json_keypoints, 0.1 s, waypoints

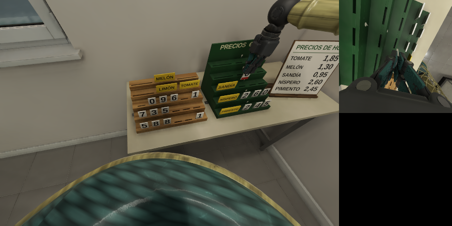R 766 -187 233, -1 1 -100, -87 -50 1, 4. Base. Head 18 53. Camera 121 22 601, 57 19 -80, 31 -95 0
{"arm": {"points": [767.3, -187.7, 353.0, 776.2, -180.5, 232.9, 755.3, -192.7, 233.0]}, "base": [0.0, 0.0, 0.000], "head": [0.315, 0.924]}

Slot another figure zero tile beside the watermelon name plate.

{"arm": {"points": [786.6, -202.6, 303.7, 793.0, -197.3, 183.6, 775.7, -207.4, 183.9]}, "base": [0.1, 0.0, 0.001], "head": [0.325, 0.908]}
